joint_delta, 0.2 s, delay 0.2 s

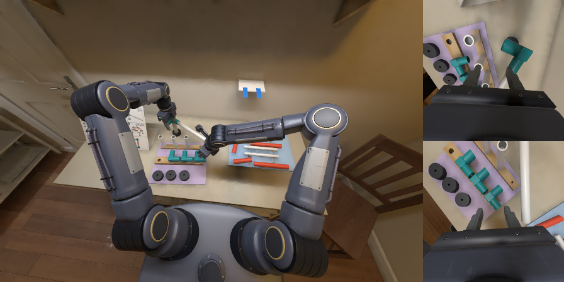R joints 3 60 51 109 -82 47 34, 419 91 157, 21 34 -92, 86 -50 1, 48. L joints 5 43 -4 74 -20 61 79, 570 300 180, 1 0 -100, 98 -22 1, 58. Torso joints 576. Base. Camera 46 9 780, 58 7 -81, 11 -99 0

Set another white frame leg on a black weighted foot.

R505515464555312399665509 L512457528605464454374496 B500500500
